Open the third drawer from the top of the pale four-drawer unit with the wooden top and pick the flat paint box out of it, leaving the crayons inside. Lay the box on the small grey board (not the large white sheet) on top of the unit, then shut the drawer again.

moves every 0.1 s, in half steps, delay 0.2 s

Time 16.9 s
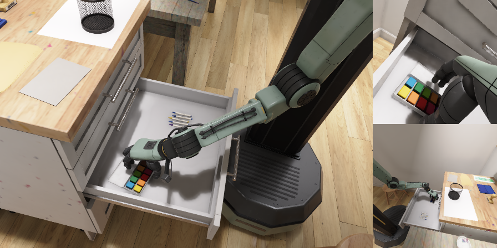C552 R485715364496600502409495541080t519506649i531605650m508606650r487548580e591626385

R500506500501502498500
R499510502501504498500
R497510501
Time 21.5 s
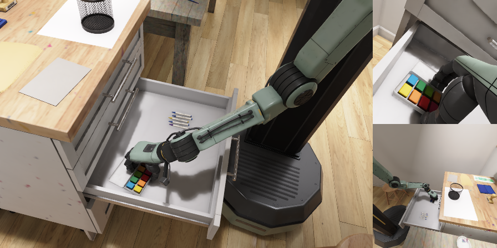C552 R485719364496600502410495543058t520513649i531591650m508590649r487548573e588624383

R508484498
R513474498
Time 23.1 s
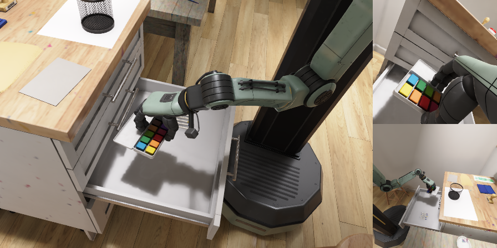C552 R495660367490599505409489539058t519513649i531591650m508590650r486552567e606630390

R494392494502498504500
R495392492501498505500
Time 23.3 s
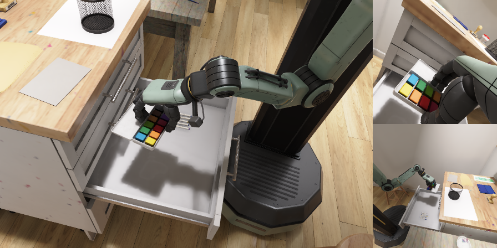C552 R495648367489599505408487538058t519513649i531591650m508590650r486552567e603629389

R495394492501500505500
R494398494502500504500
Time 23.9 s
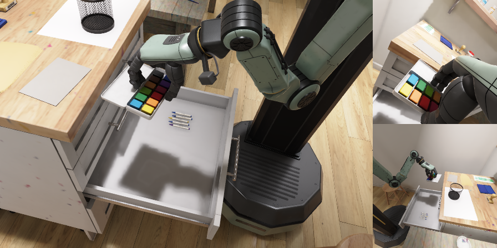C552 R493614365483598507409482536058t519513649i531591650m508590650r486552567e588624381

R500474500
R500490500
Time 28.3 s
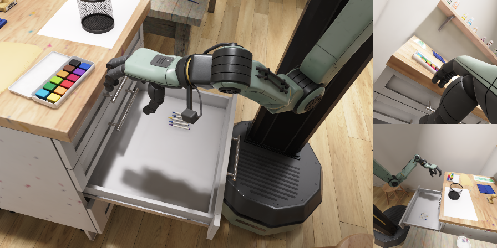C552 R483620358461590520418457536079t520507649i531604650m508605649r487548579e592625379

R586568482508502514500
R585570484507502511500
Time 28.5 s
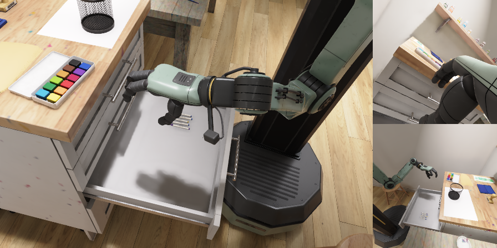C552 R493627356456587524421450535079t520507649i531604650m508605649r487548579e603628383

R583570483507502511500
R582572484507500511500
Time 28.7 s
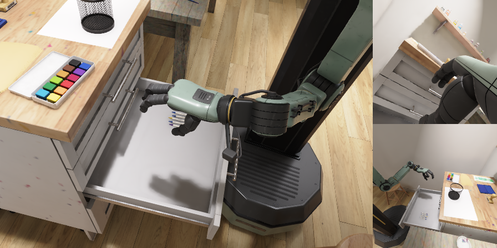C552 R505636354450582527425444534079t520507649i531604650m508605649r487548579e615631390

R584572485505498510500
R583572487505498508500
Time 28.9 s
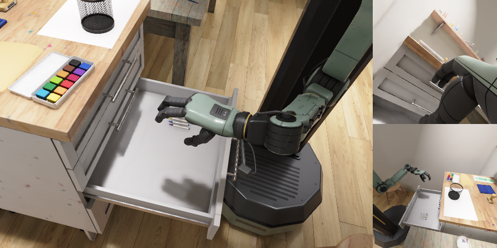C552 R511641352447580529427440533079t520507649i531604650m508605649r487548579e618631393

R580574488505498508500
R579576489505498508500
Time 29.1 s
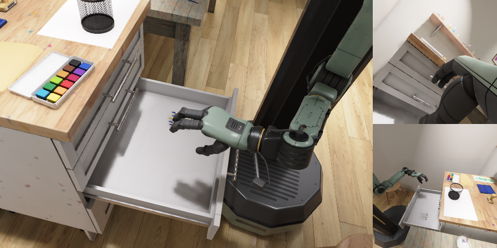C552 R521649351444577530430436531079t520507649i531604650m508605649r487548579e623632398

R580574492503498507500
R580574495502496504500
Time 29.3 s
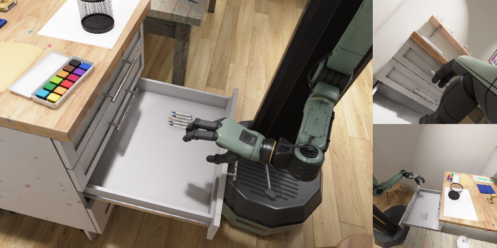C552 R529657349441574531432433529079t520507649i531604650m508605649r487548579e625631402

R579576497502496504500
R578576498501494503500
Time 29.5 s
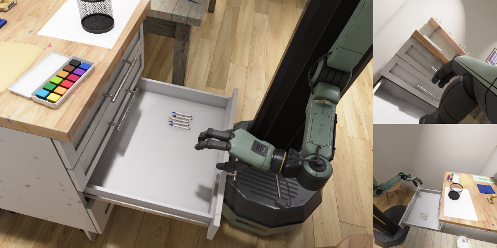C552 R538665348438572532434430528079t520507649i531604650m508605649r487548579e626631405

R578576503500494500500
R576578509500492500500
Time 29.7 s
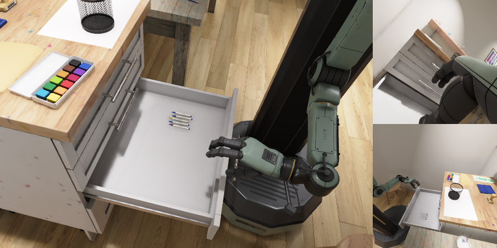C552 R547673348435570531435428526079t520507649i531604650m508605649r487548579e625631406

R574578512498490499500
R571576518498490496500
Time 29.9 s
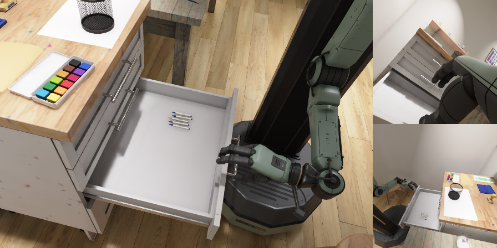C552 R555681348434569529435428524079t520507649i531604650m508605649r487548579e624631407

R564574522498490496500
R555570529498492496500
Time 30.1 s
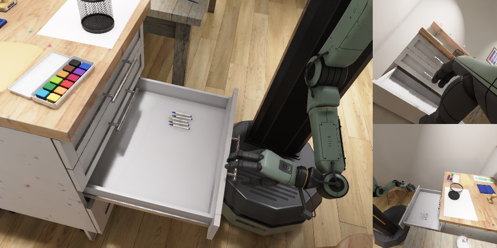C552 R563689350432569525435427522079t520507649i531604650m508605649r487548579e623631408

R546566532499492495500
R530558535499496497500
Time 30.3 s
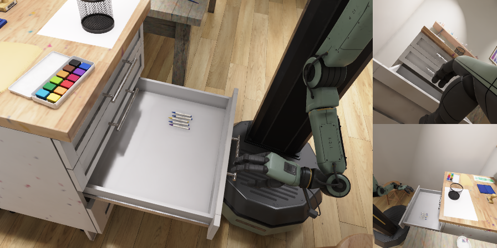C552 R570697352431569522434427520079t520507649i531604650m508605649r487548579e622631408

R516552535
R503542534
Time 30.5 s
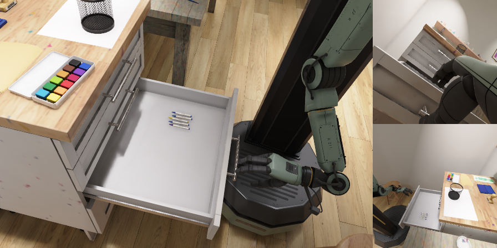C552 R574704355431569519433428518079t520507649i531604650m508605649r487548579e621631407

R491530530500502500500
R479516520
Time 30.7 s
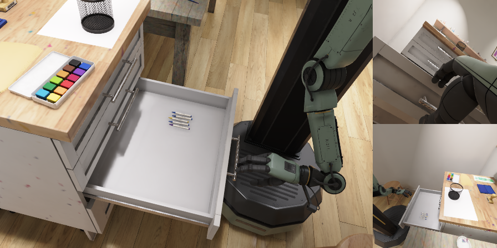C552 R576709359430569519433428518079t520507649i531604650m508605649r487548579e621631406

R473508509
R482504506
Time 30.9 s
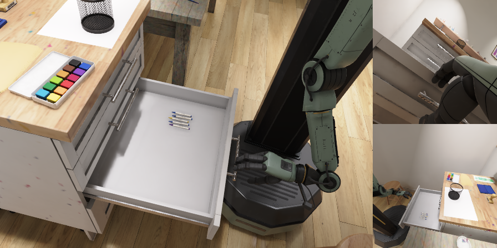C552 R574712362430569520434427519079t520507649i531604650m508605649r487548579e621631405

hold
hold
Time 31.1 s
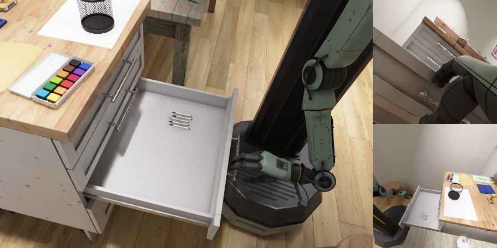C552 R571712363430569520434428519079t520507649i531604650m508605649r487548579e621631406

R485498502
R468498506
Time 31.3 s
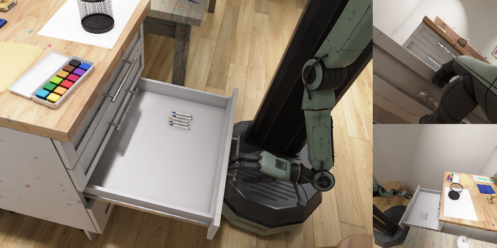C552 R571712363430569520434428519079t520507649i531604650m508605649r487548579e621631406

R452498510
R438500514i500503501
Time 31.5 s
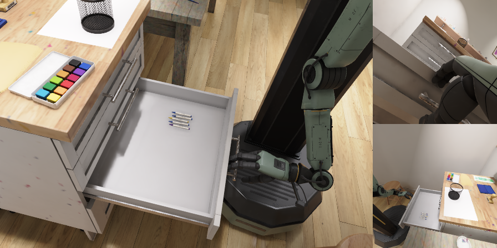C552 R569712364430569520434428519078t520507649i531602649m508604649r487548579e621631407

R435500514i500504501m500501501
R440500515
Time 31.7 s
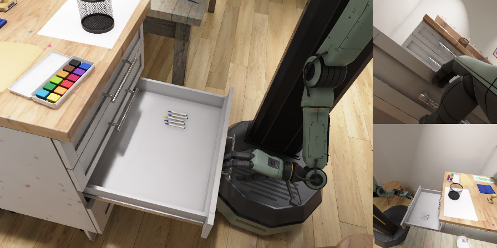C552 R563712365431569520433428519077t520507649i531602650m508604649r487548579e622631409

R440498515499498502500i500503500
R440498515
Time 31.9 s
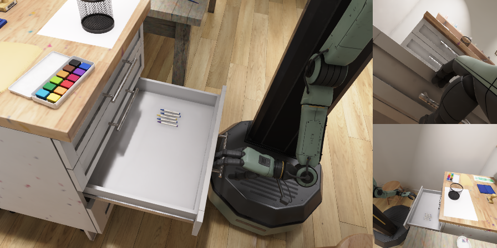C552 R556712367431569520433428519079t520507649i531604650m508605650r487548579e624631410

R440498515498498499500
R441498513498498499500i500503499
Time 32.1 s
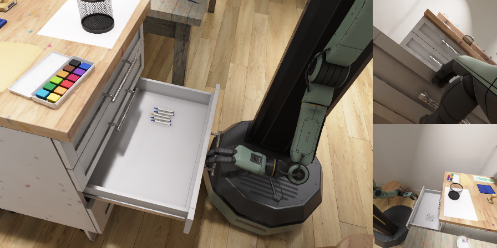C552 R547712369431569520433428518079t520507649i531604650m508605650r487548579e627631410

R439498512500496500500
R438498514500496500500
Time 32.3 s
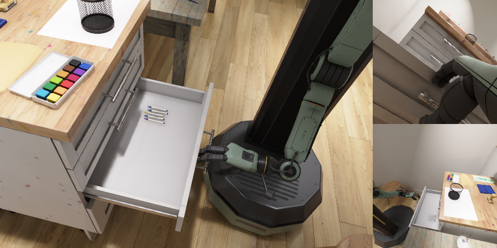C552 R542712370431570519432429518079t520507649i531604650m508605650r487548579e628631410

R435498514498498499500
R433498513498498499500i500503500
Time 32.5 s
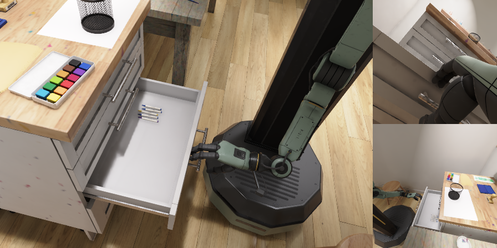C552 R536712371431571518432429517079t520507649i530604650m508605650r487548579e630631409

R430498516498496499500i500503500m500500499
R426496518499496497500
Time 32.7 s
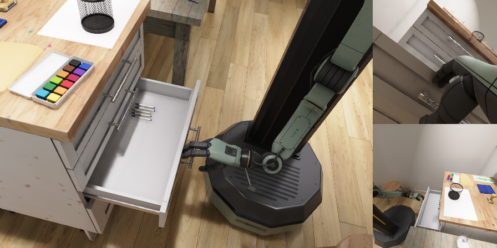C552 R529712373432571517431430517079t520507649i531605650m508605650r487548579e631631407

R420496519499496497500
R412496521499496497500m500501500
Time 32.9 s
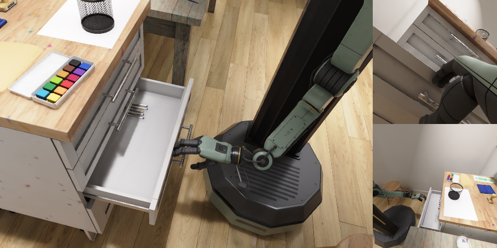C552 R521712375432572515430431516079t520507649i530605650m508604650r487548579e630631404

R405498522499496497500
R403498521499496497500
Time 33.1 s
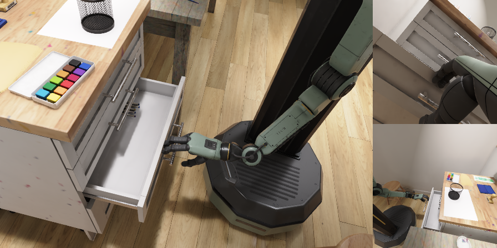C552 R512712377433573514429432515079t520507649i530605650m508604649r487548579e627631401

R403498521499496497500i501502500m500502501
R404498524500498496500
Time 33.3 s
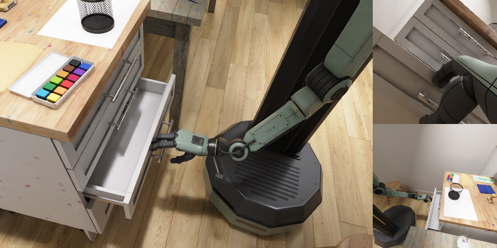C552 R501712380434574513428432514079t520507649i530606650m508604649r487548579e622632397

R410498520499498497500i501500501
R420498517499498497500i500498500
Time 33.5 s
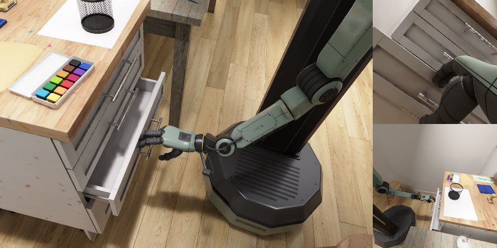C552 R490711382434574512427433513080t520507649i531607650m508605650r487548579e613631395

R435500514
R449500511
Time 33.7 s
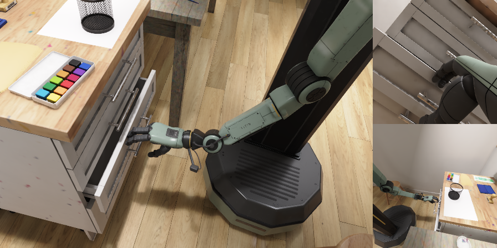C552 R480711385435575511426434512081t520507649i531607650m508605650r487548579e604630393

R465500507
R476498504m500499499
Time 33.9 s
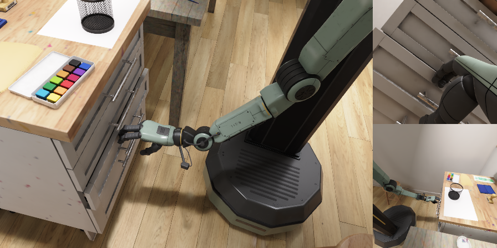C552 R474711386435575511426434512080t520507649i531605650m508606650r487548579e595628392

R486498503
Rm500501500
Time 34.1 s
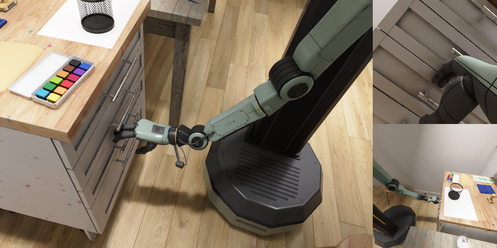C552 R470711387435575511426434512080t520507649i531605650m508606650r487548579e589626392

R503498499
R516494496m500504501
